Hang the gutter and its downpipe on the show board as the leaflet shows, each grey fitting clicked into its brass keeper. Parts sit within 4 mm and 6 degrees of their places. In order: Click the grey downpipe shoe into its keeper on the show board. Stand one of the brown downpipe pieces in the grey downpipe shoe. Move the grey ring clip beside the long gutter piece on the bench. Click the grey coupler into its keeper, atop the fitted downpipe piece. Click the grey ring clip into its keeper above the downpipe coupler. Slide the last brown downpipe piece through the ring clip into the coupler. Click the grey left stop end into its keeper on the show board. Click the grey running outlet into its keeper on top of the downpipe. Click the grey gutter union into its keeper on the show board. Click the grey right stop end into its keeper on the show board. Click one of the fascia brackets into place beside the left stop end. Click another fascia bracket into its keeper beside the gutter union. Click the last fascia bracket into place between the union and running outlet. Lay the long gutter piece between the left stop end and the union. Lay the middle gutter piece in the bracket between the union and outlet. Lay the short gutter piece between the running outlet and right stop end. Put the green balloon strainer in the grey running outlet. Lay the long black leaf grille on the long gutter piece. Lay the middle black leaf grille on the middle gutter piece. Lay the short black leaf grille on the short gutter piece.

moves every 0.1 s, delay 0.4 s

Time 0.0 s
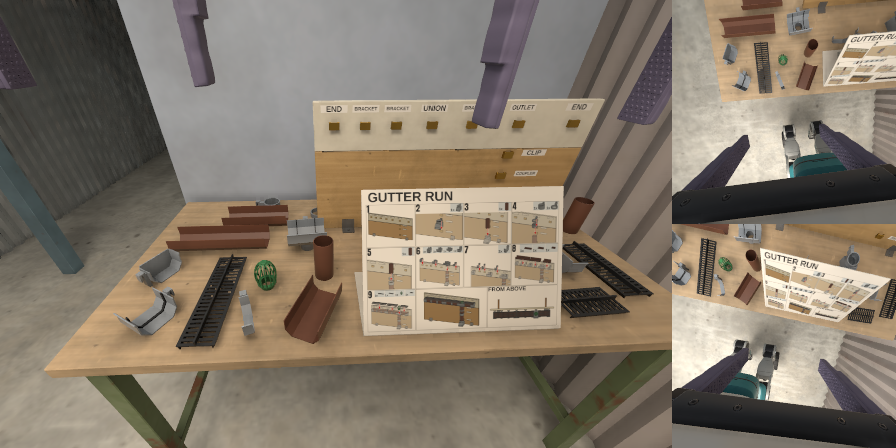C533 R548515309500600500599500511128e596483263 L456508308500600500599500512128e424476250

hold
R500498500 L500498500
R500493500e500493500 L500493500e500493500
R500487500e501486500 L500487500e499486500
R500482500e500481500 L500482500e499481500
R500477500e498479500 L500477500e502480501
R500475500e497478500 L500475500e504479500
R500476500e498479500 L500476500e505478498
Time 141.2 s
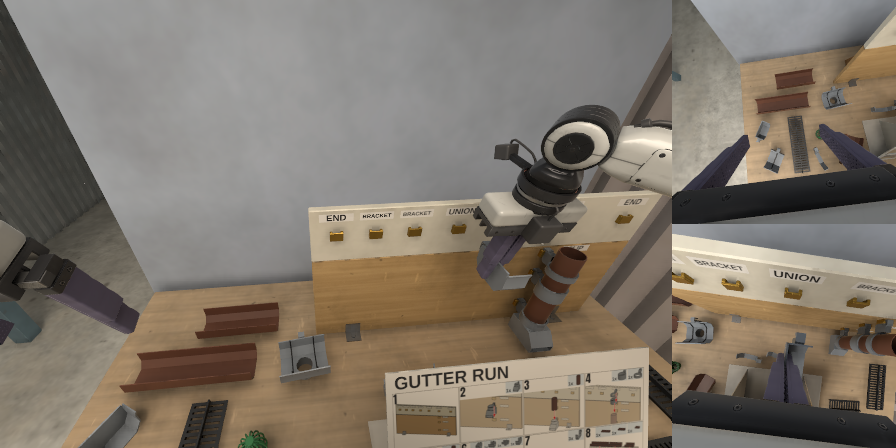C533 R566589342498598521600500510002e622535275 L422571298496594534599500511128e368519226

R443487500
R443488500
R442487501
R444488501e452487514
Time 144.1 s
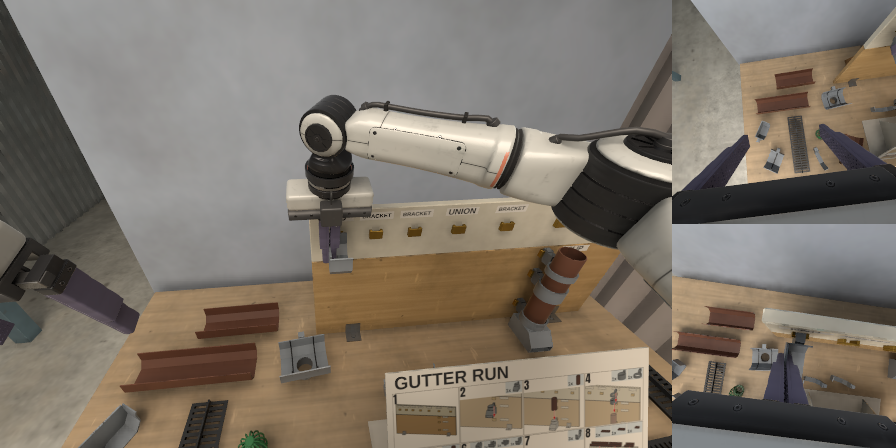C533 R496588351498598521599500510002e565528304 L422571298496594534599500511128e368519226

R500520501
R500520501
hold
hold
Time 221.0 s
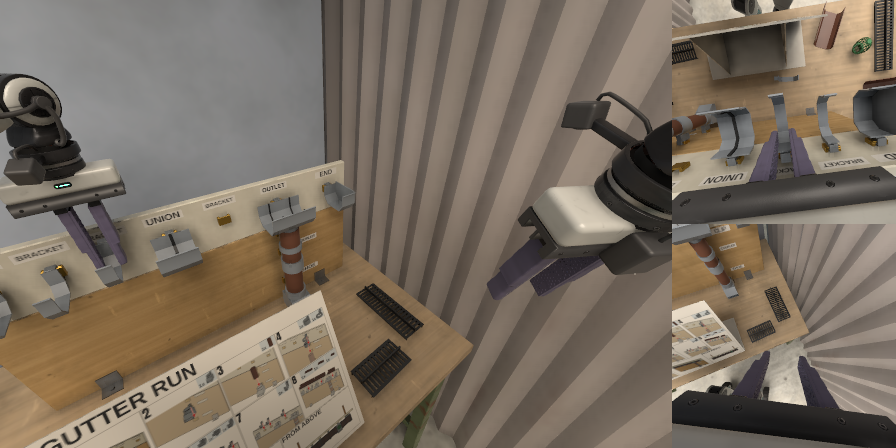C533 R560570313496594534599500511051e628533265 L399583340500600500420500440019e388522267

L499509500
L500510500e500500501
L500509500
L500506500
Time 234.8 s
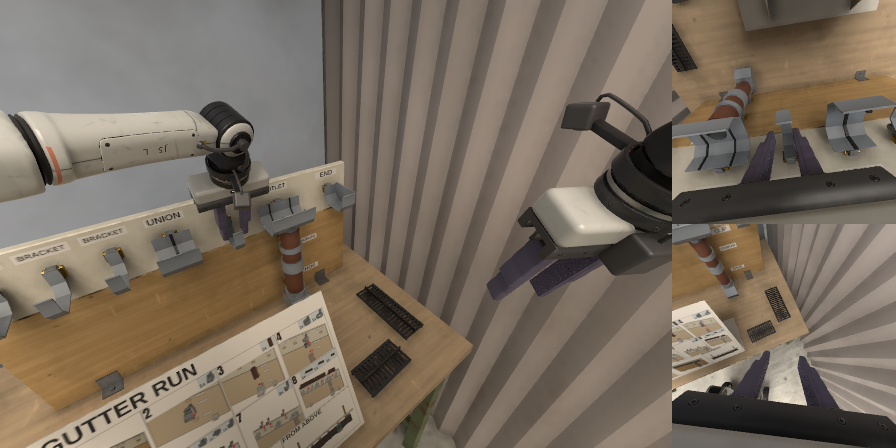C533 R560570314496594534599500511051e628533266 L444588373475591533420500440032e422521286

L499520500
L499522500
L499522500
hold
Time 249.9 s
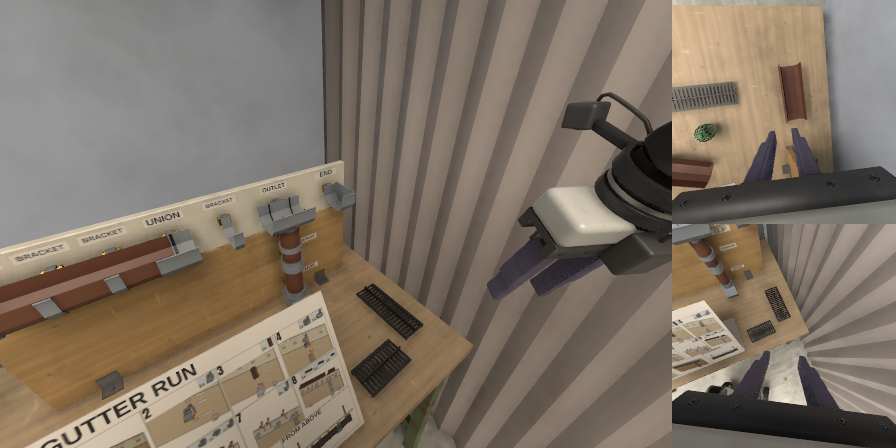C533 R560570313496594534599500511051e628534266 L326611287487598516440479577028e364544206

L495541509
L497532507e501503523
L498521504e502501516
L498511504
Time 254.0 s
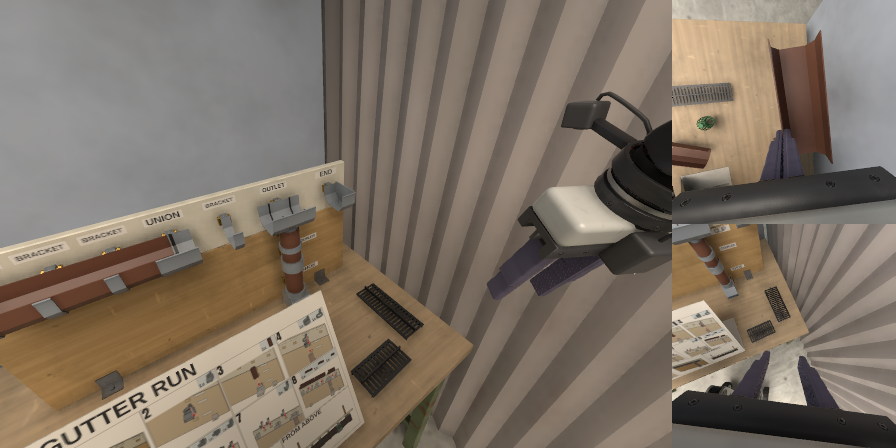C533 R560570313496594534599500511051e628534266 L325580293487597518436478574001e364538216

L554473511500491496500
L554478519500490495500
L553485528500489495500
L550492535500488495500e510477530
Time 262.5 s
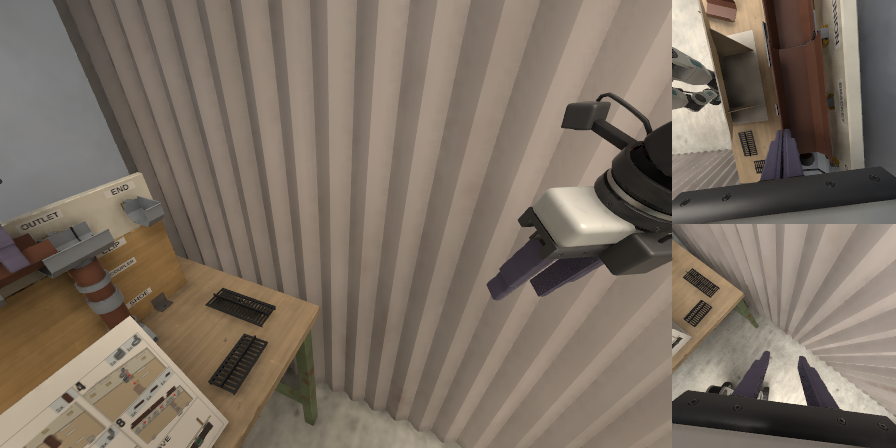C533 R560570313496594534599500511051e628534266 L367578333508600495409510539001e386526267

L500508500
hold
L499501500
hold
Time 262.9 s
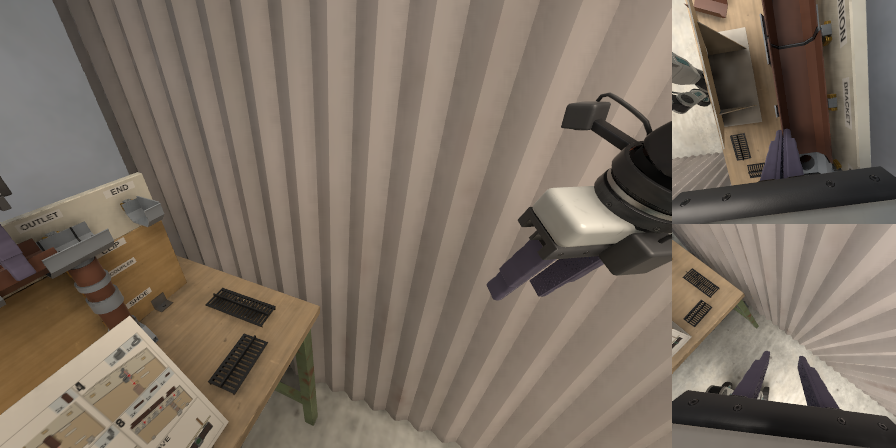C533 R560570313496594534599500511051e628534266 L368583332500600498408501539001e381527261

hold
L500500500500501500519
hold
hold
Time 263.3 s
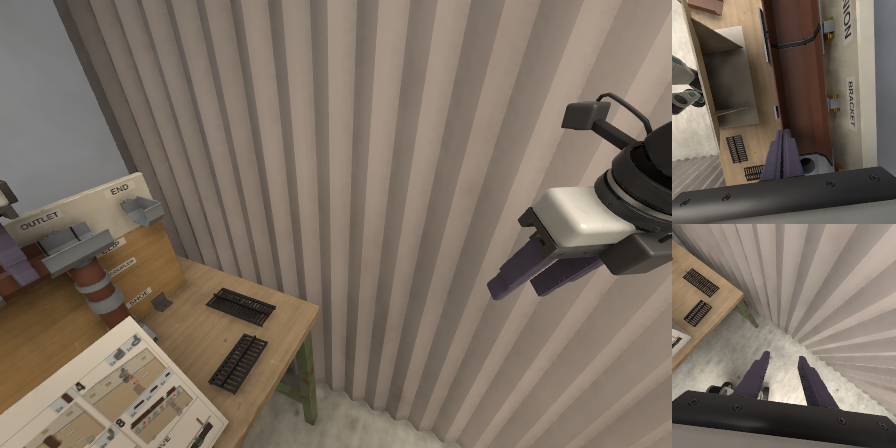C533 R560570313496594534599500511051e628534266 L368585332499600499408499539001e380528259

hold
hold
hold
hold
R491505498497504501473 L500487499
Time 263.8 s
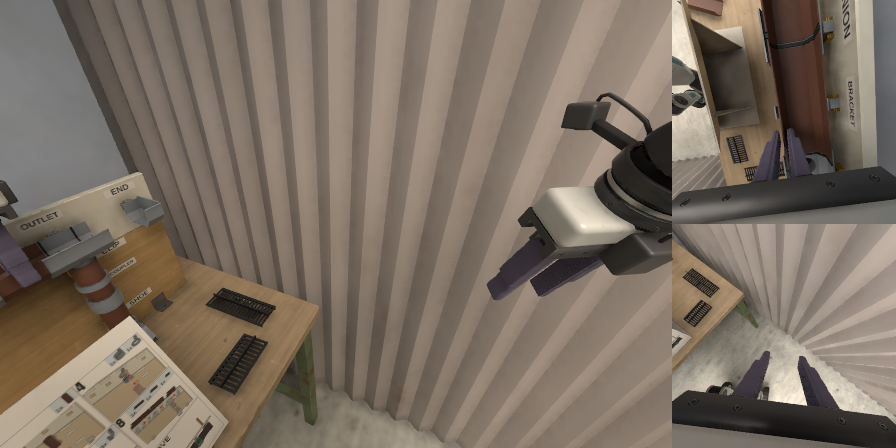C533 R560570313496594534599500511051e628534266 L368585332499600499408500540020e380528260

R479510497494510503500 L502474498501503500500
R468516495491515504500 L509469495502511500500
R459520493489519504500 L516472491502521501500
R454522492488521503500 L522480485503532501500
R454522492488522503500 L528490481504540502500e483499470
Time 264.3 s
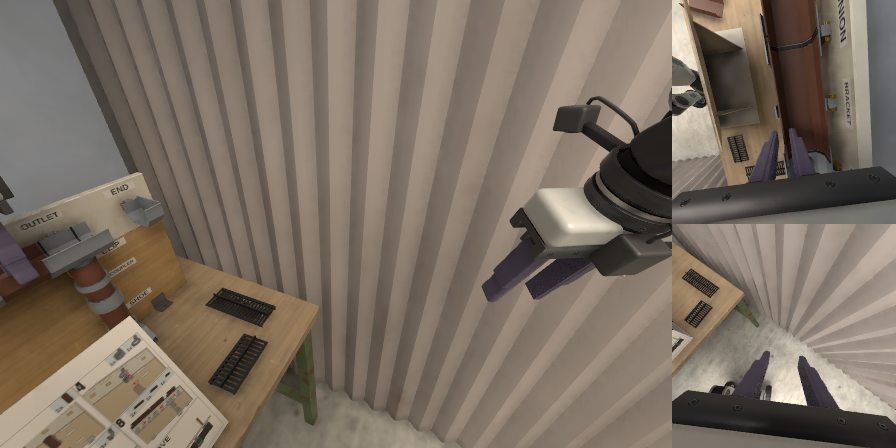C533 R557571313497595532600501506051e627533267 L368581332499600499409499541020e380527260

R459520492489520502500 L530496480505543503500e484501472
R465516493491517502500 L532499480505544503500
R472513495493514501500e475500516 L532501480504544504500
R478510496495511501500 L532501479504543505500
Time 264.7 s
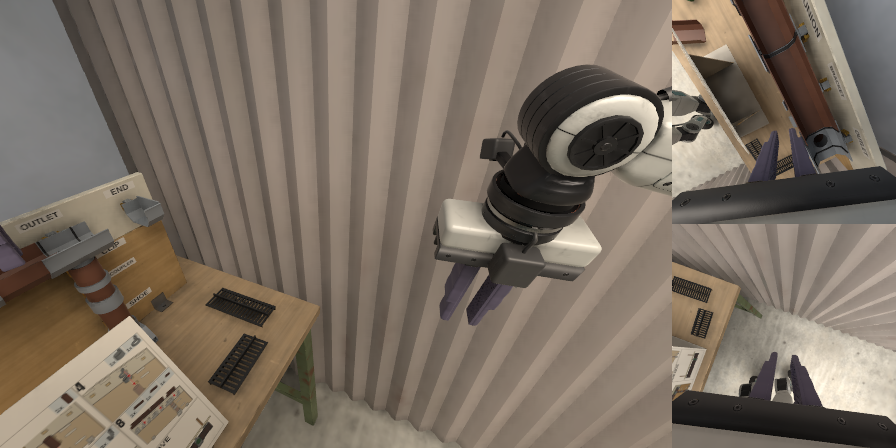C533 R539580310499599516597504477024e614532284 L376571327498600505431495572020e377523253

R485506498497507501500 L532500479504543506500
R492504499498504500500 L532500480504543507500
R497502499 L532501480504543509500
L531501480504543510500e496501487
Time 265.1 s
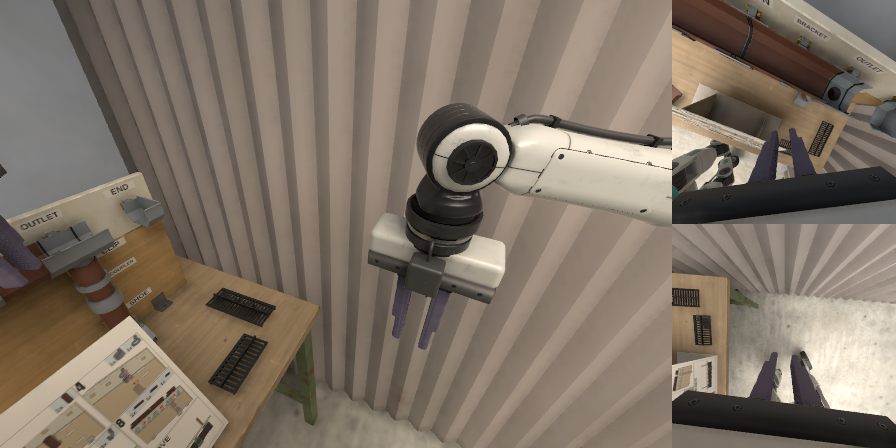C533 R525587307501600502588500453024e599532295 L390570318497599514490486598020e371525241

L531500480503541510500
L530500481503539510500
L526500483503535510500
L522500485502530509500
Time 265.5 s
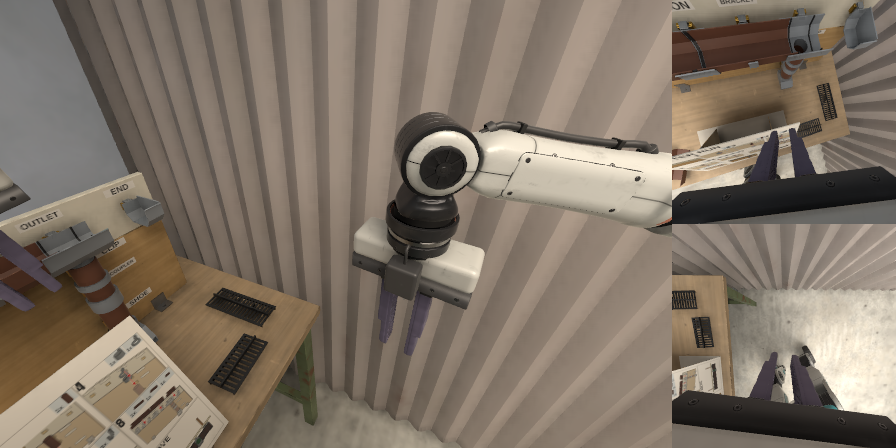C533 R522588306501600500586499448024e595533297 L404570309496597524555482582020e368528234

L518500488502524508500
L514500491501519506500
L510500495501513504500
L506500497500507502500
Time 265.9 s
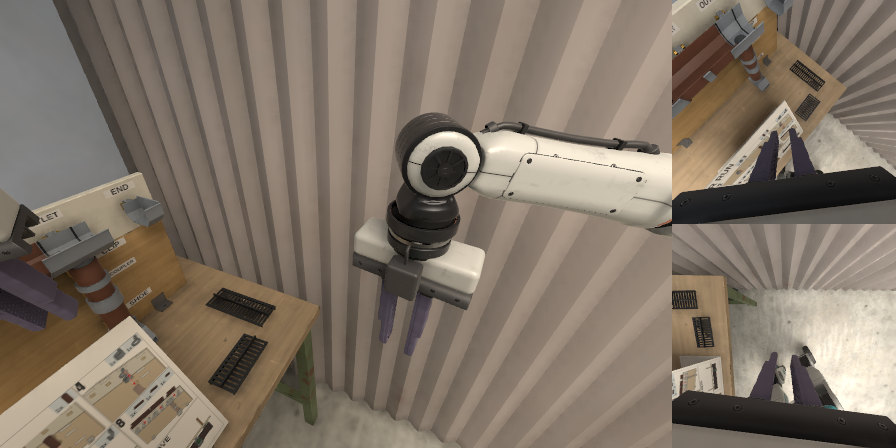C533 R522588306500600500586499448024e595533297 L416570301496595531592492538020e367528231

L502500498500503501500
hold
hold
hold
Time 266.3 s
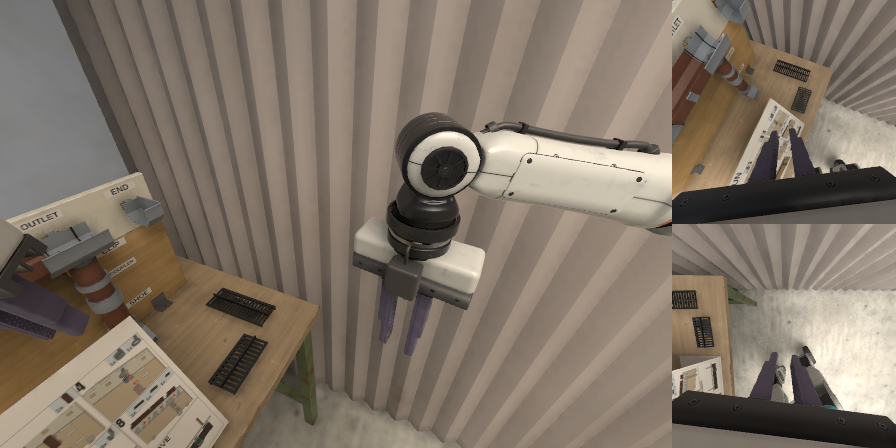C533 R522588306500600500586500448024e595533297 L421570298496594534599499514020e367528231

B500500502
B499500509
B498500518
R499500500 B497500527
B496500536
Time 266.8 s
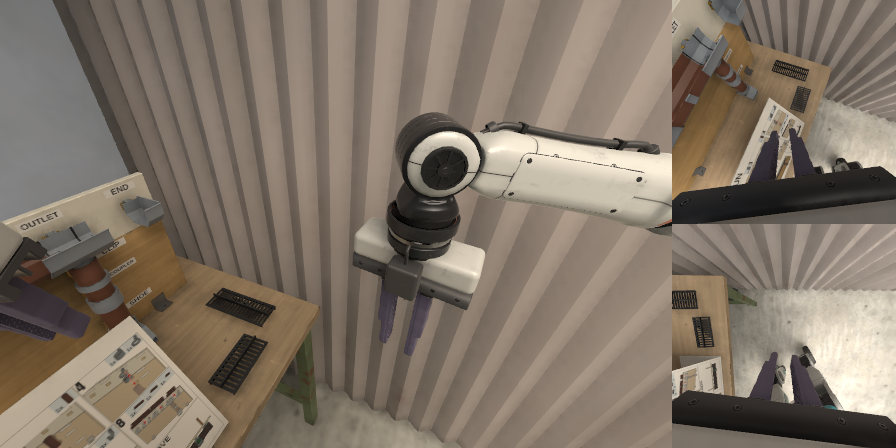C533 R522588306500600500586500448024e595533297 L422570298496594534599500512020e367528231

R499500500 B495500545
L499500499 B494500553
B494499559
B493499565
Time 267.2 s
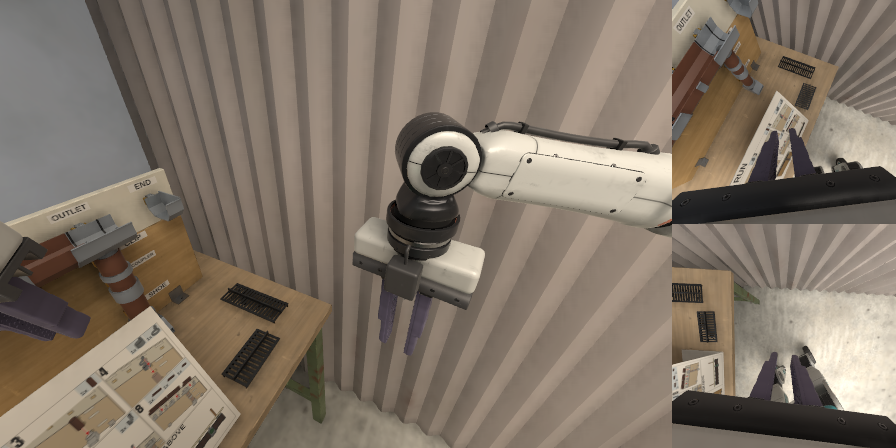C533 R521588306500600500586500448024e596533296 L422570298496594534599500512020e367528233

R500500500 B493500570
R499500500 B492500574
B492499577
B491499579
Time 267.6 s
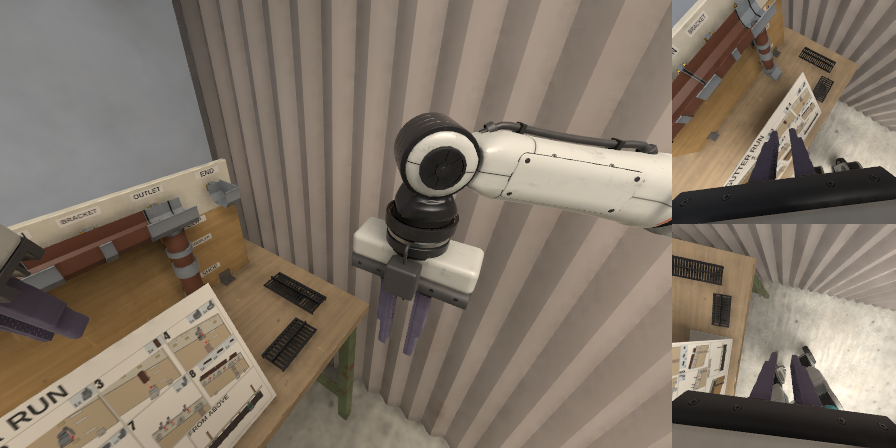C533 R521588306501600500586499448024e597533295 L421570298496594534599500512020e367528235

B491499579
B492500579
B492500578
B492499575
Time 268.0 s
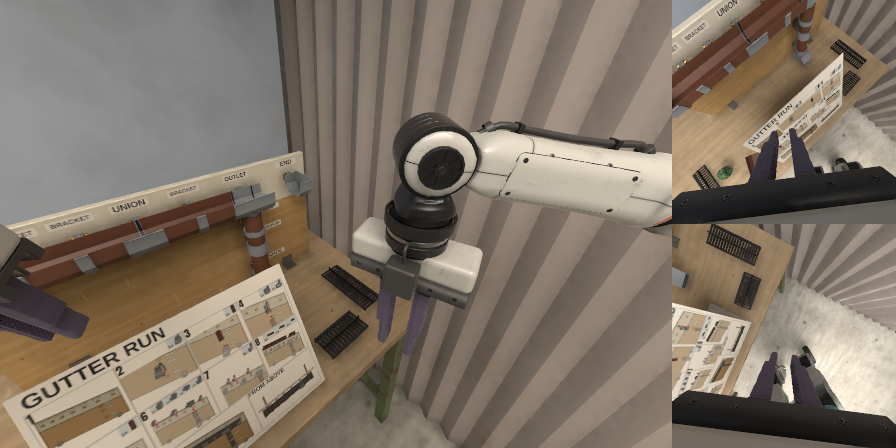C533 R521588306501600500586499448024e597533295 L422570298496594534599500512020e367528235

B492499571
B493500566
B494500560
B495499554
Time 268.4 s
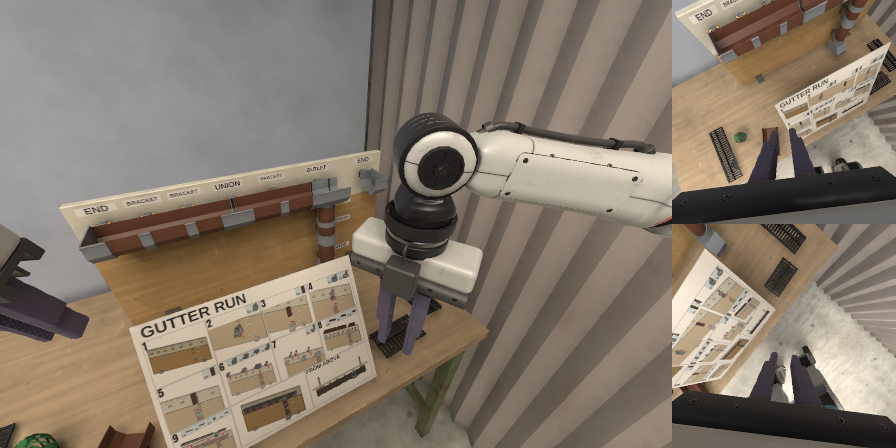C533 R521589306501600500586499448024e594533297 L422570297496594534599500512020e367528231

R501500500 B495499547
B496500538
B497500529
L500500501 B498500520
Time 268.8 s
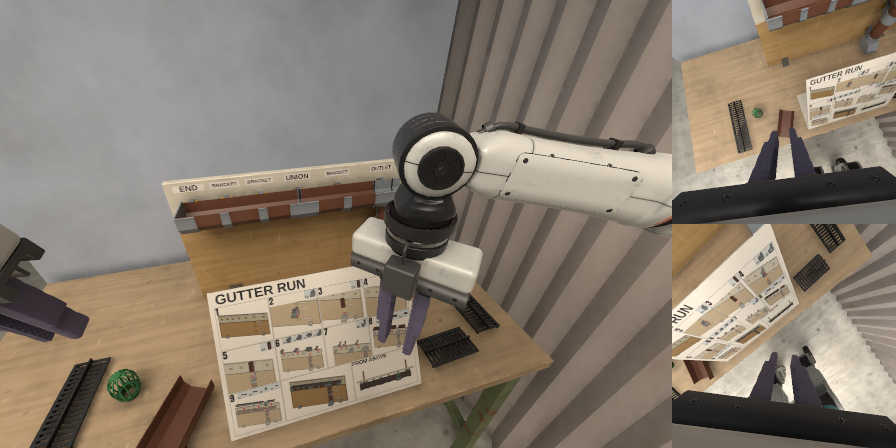C533 R521588306501600500586499448024e596533296 L422570298496594535599500512020e367528234

R501500500 L501500501 B499500511
B502500507
B511500516
B524501532
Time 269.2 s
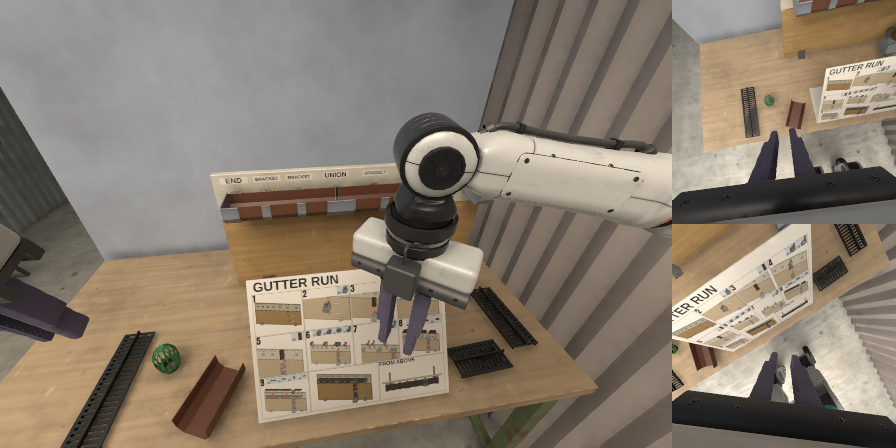C533 R521588306501600500586499448024e595533297 L422570298496594535599500512020e367528232

B537502548
R498501503 B544502559
L499501501 B547503563
B545503560
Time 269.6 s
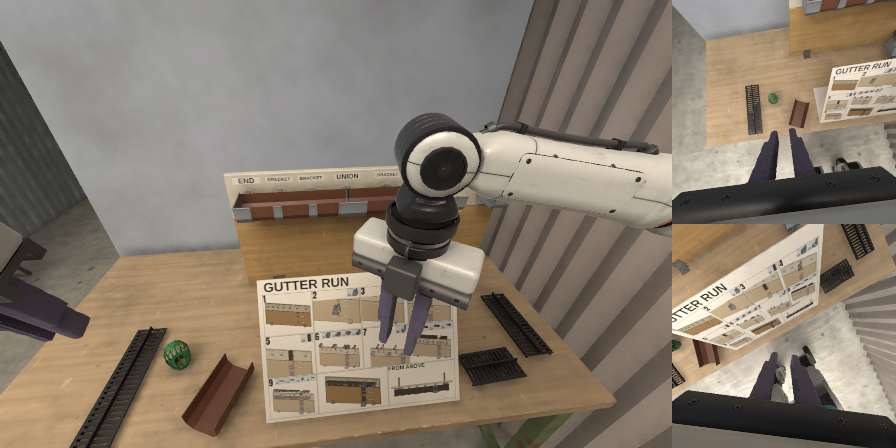C533 R521588307500600500586500448024e596533295 L422570298496594535599500512020e367528232

B538502551
B528501538
B515500521
R501499498
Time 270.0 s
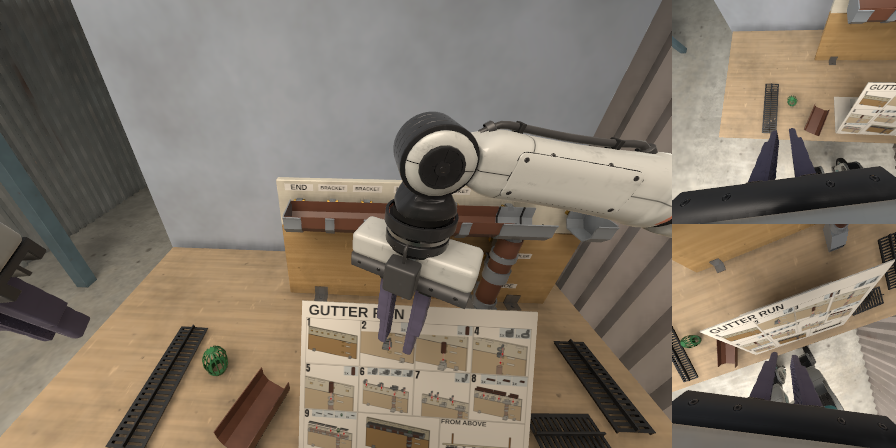C533 R521588306500600500586500448024e597533292 L422570298496594534599500512020e367528232

R502499498 L502499499
hold
hold
hold
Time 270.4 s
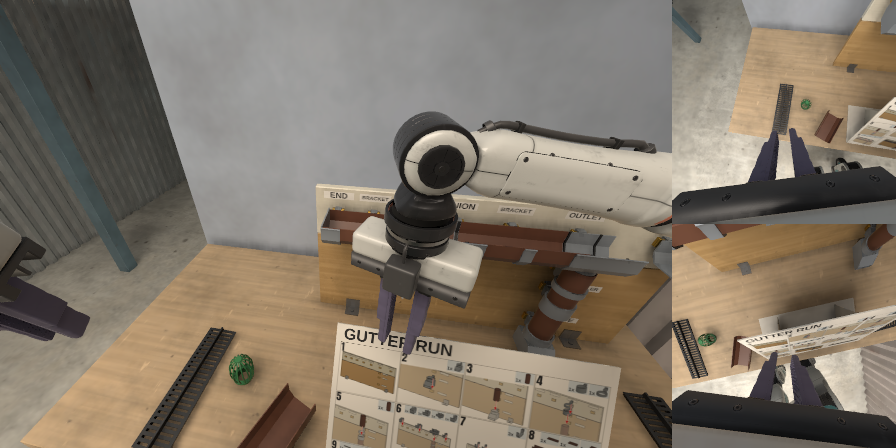C533 R521588306501600499586499448024e595533297 L422570297496594534599500512020e367528230

hold
hold
R491509499
R480519497
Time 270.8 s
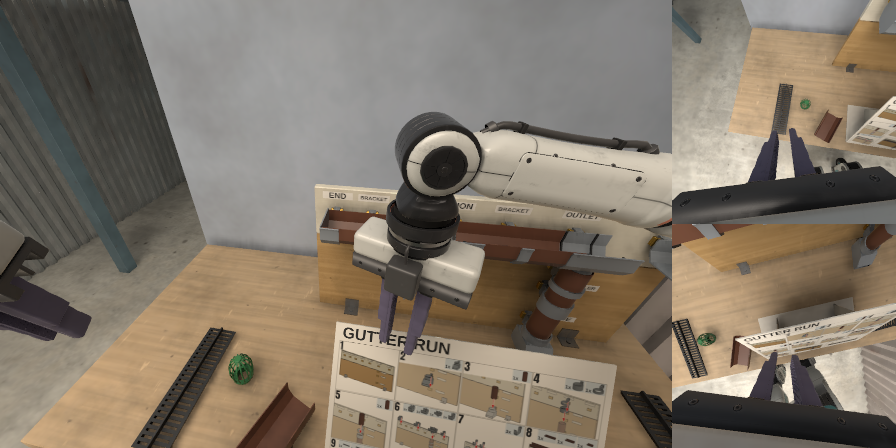C533 R521588306500600500586500448024e595533297 L422570298496594534599500512020e367528231

R469529496500501500500
R462535495
R460539494
R459540494
R458540494500501501500
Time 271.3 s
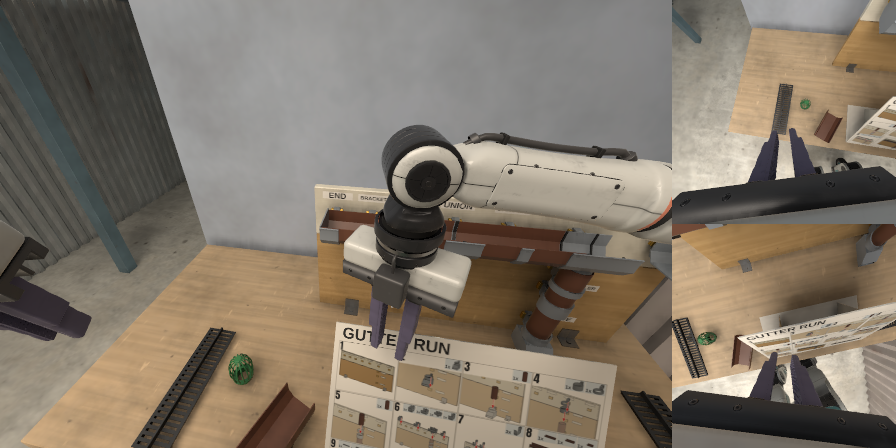C533 R517592306501600500586499448024e591534299 L422570298496594534599500512020e367528231

R459541494e461520504
R464544495501501501500e465521501
R469547496e468525498
R477547498e477526496
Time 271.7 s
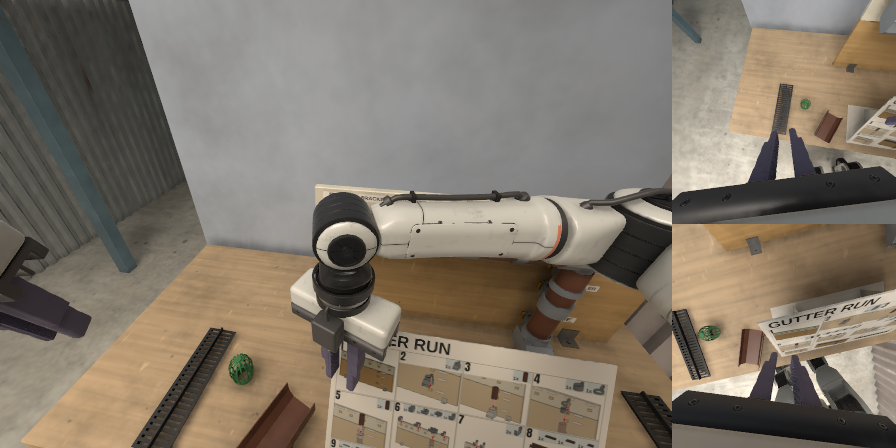C533 R500609303501600500585499448024e575542304 L422570298496594534599500512020e367528231

R485544499e485524495
R492537499e491521495
R496529499e495516496
R499520500e498509498
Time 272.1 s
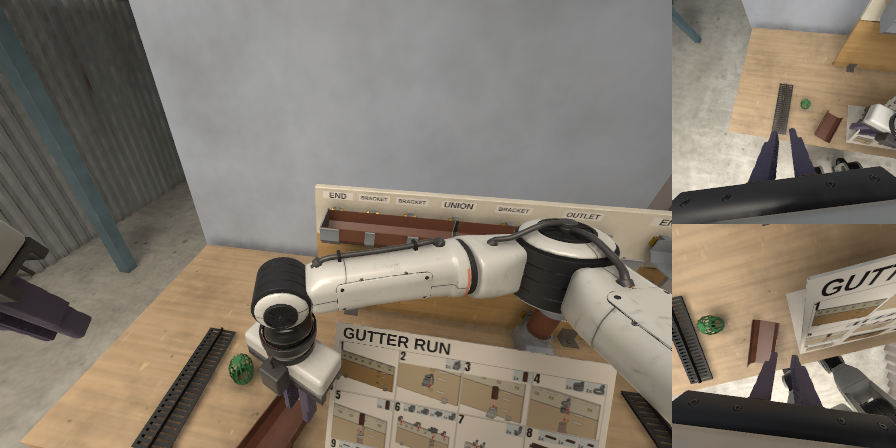C533 R484628301501600500584499446024e558552305 L422570298496594534599500512020e367528231

R500511501
R500505500
R500502500
hold
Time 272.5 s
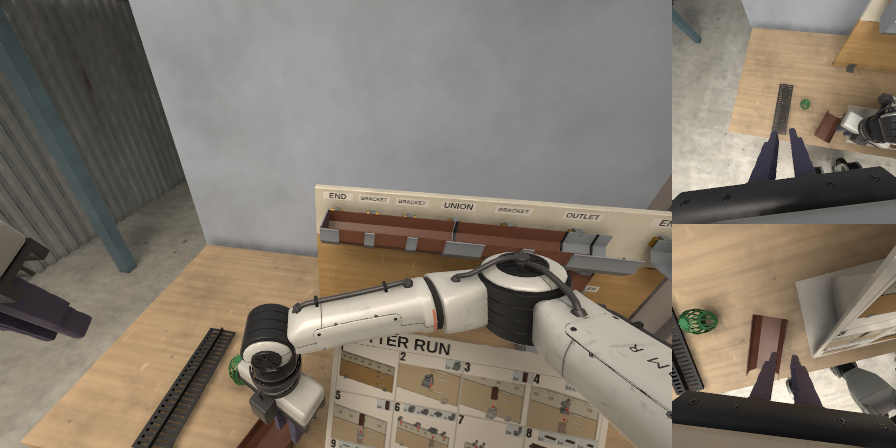C533 R480644300501600500584499446024e553562303 L422570298496594534599500512020e367528231

hold
R500510501
R500521501
R500524500
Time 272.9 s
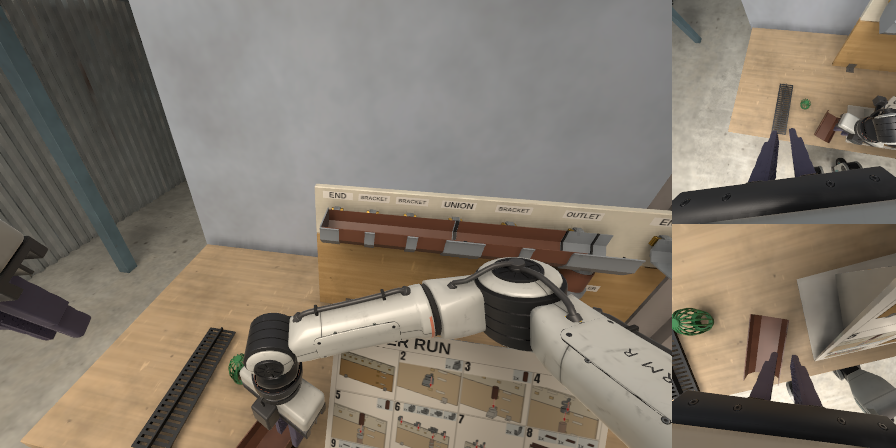C533 R479648300500600500584500446024e552563303 L422570298496594534599500512020e367528231

R500522500
R500515500
R500509500500500500475
hold
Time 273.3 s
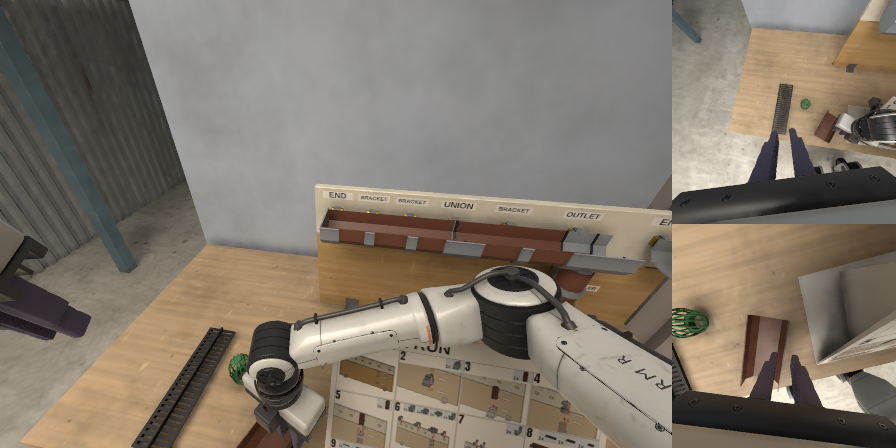C533 R479654300500600500584500446024e552565302 L422570298496594534599500512020e367528231

R500502500
hold
hold
hold
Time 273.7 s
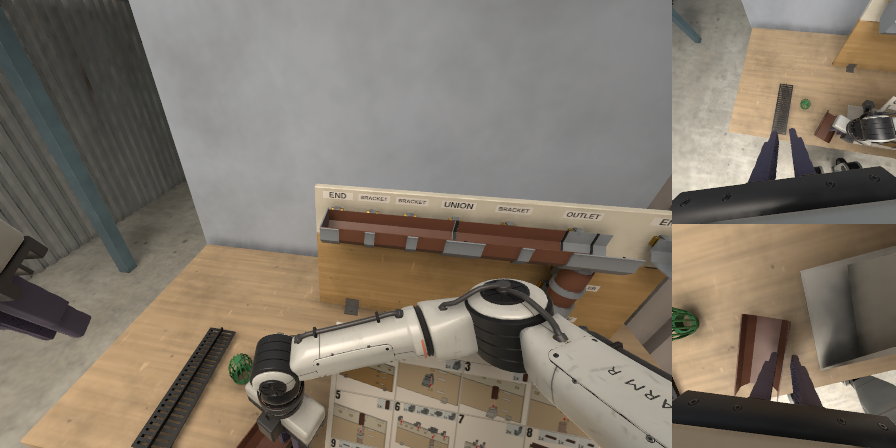C533 R479660300500600500584500446024e551569300 L422570298496594534599500512020e367528231

hold
hold
hold
R500487500
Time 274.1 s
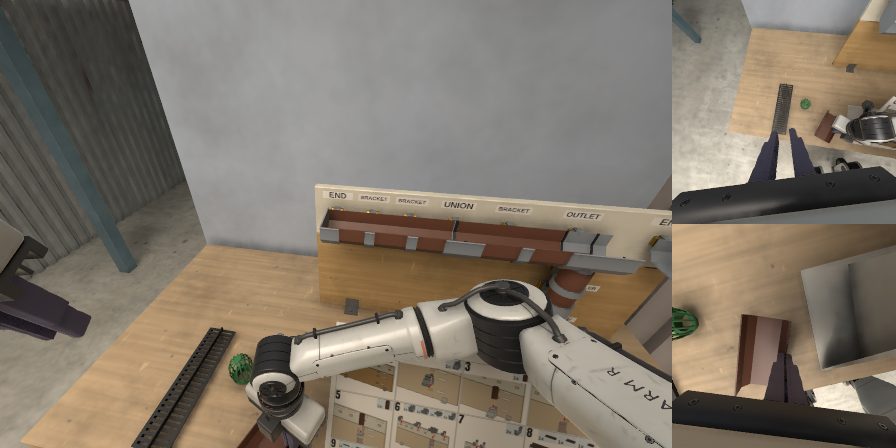C533 R479660300500600500584500446001e551570300 L422570298496594534599500512020e367528231

R500472500e504483506
R500457501e505475508
R500447501e506472508
R500443500e504471507
R500442500e504470506
R500441500e503471504
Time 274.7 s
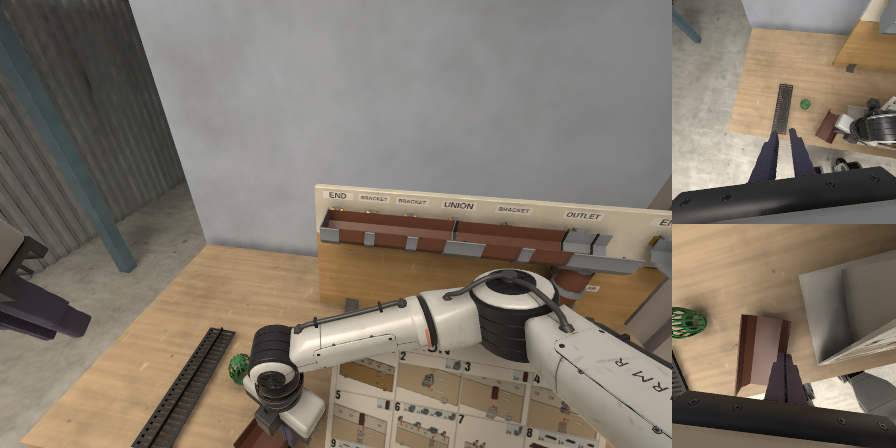C533 R480652300500600500584500446001e552566301 L422570298496594534599500512020e367528231

R501442500e503470503
R505443501500501500500e506469503
R510444502500502500500e511472501
R517445504499504500500e516473500
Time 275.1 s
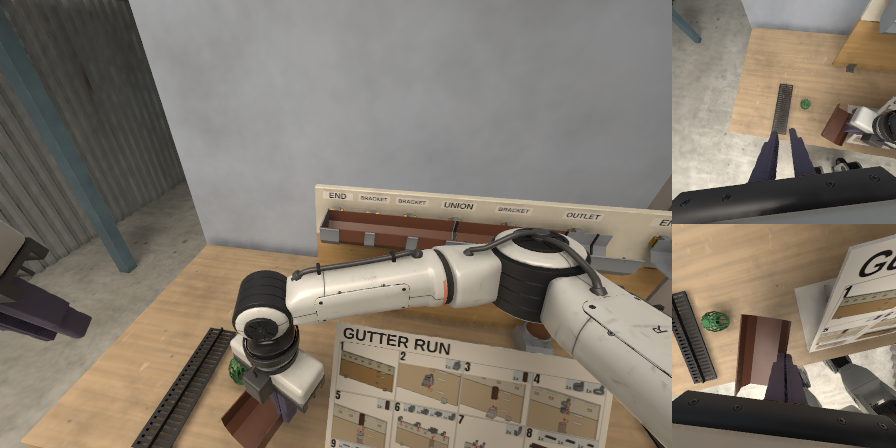C533 R479627301500600500584500446001e554554305 L422570298496594534599500512020e367528231

R524448506499505500500e521473498
R533455508500507500500
R540461509500508499500
R547468510500509499500e542476490
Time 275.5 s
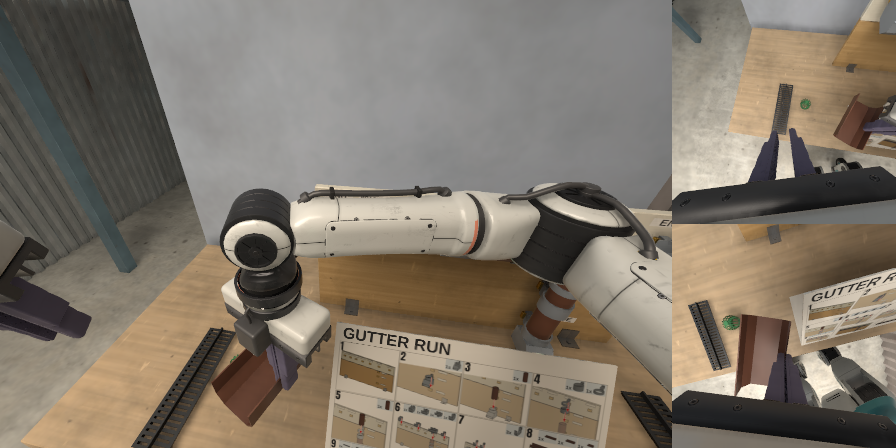C533 R483602301499600500583501445001e557541305 L422570298496594534599500512020e367528231

R551476511500511500500e548479486
R554483512500512500500e549491484
R556489513499511499500e548499482
R556491513499511499500e545503480
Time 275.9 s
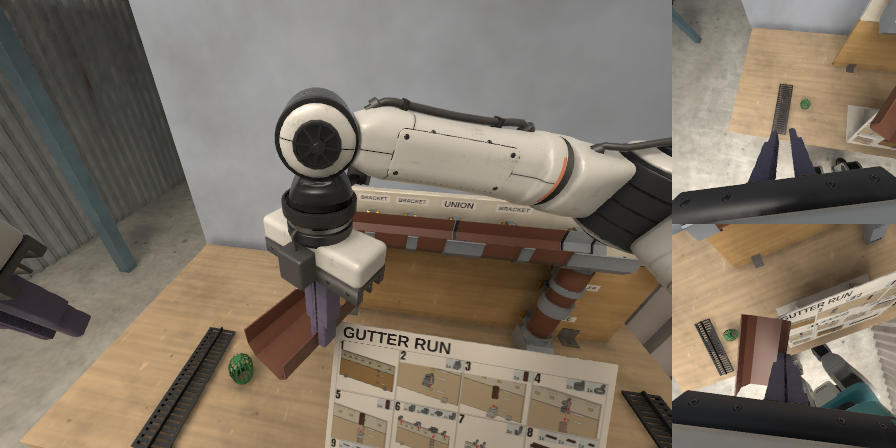C533 R498582305500600500577500436001e570530304 L422570298496594534599500512020e367528231

R556492513500512499500e544495474
R556493513500511500500e542495471
R557493513500511500500e537502472
R557493513500512499500e531505474
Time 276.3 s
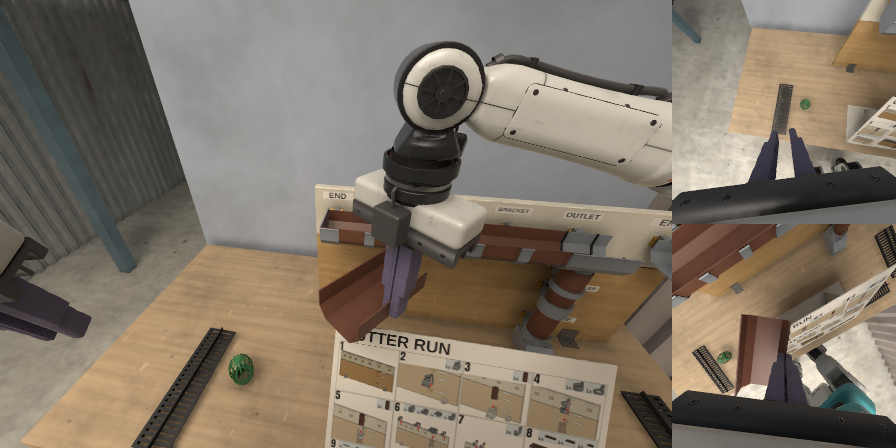C533 R522575311499600500564500423001e592525297 L422570298496594534599500512020e367528231

R556493513500512499500
R556493513500511499500
R557493513500511499500
R557492513501512499500
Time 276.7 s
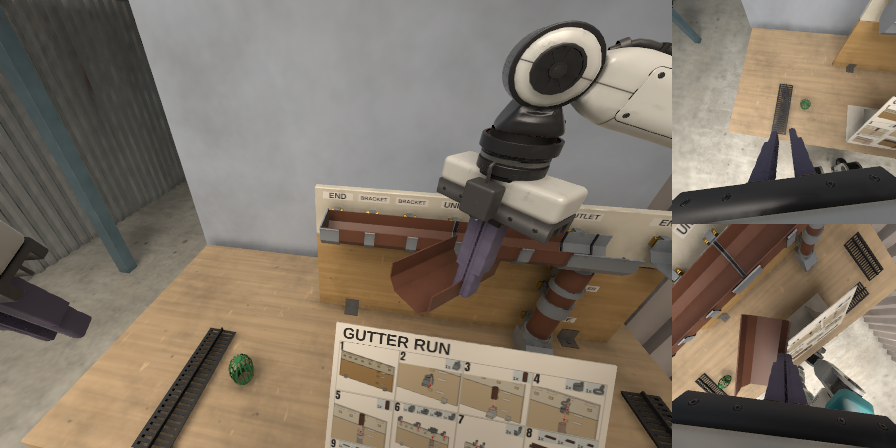C533 R544572316499600500552500414001e611525285 L422570298496594534599500512020e367528231

R556492513501512499500
R556493513500511499500
R556493513500511499500e508500487
R556493513500512499500e505498491
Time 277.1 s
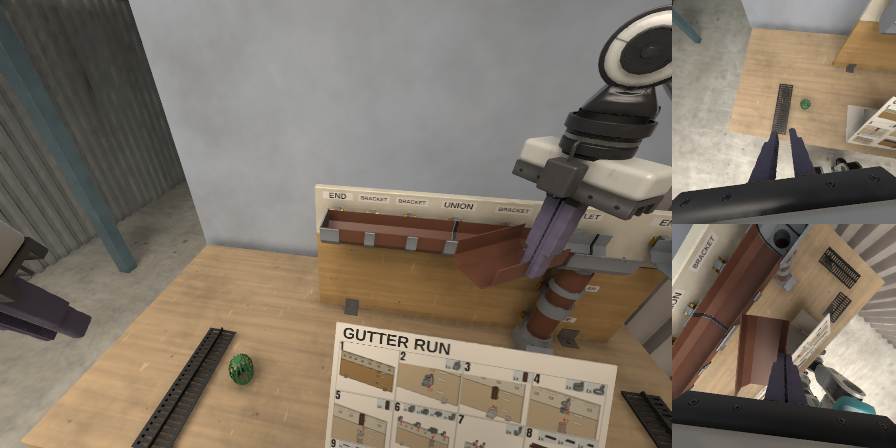C533 R570569322499600499536499407001e622529274 L422570298496594534599500512020e367528231

R557493513501512499500e503496494
R557493514501511499500e501494495
R556492514501511499500e498491500
R555492514500511499500e493490508
